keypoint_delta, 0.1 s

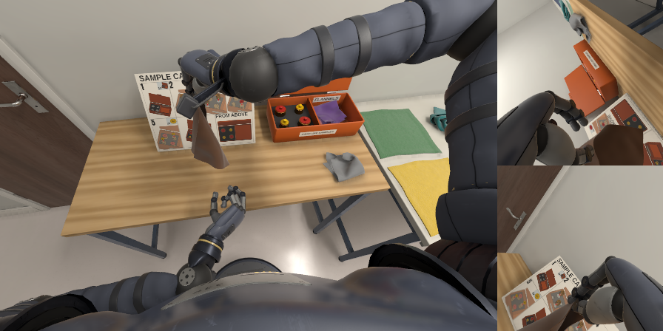R -127 293 383, -31 89 34, -60 -47 65, 0, tips 14 42 125, 24 46 124, 6 50 125, -10 43 56, -22 42 50. L -70 503 220, -31 19 93, -95 0 -31, 27, tips 15 -26 124, 23 -68 126, 6 -69 125, -10 -40 67, -21 -39 60. Base. Head -8 58. Camera 1526, 0 85 53, 100 0 0

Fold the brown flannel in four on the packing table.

R509500504493502488484498489t507542474i492481490m498479486r500500500l501500501 L490498496517500509510500501t500500500i501500500m500500500l500500500 B500500500
